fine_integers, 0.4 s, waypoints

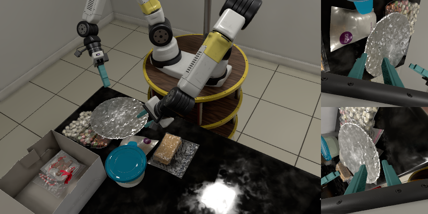R 465 -210 97, 40 57 -72, -35 -63 -69, 37. L 562 74 103, -3 -66 -75, -12 -74 66, 37. Camera 1071 564 908, -54 -42 -73, -54 83 -8
46543,-20955,9661,-23090,6406,-3235,3716,56207,7410,10274,24093,-1541,237,3652

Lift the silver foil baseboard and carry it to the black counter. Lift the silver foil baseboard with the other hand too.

48373,-17671,4968,-23227,6343,-3379,3716,56299,5596,5148,23909,-1559,337,3652
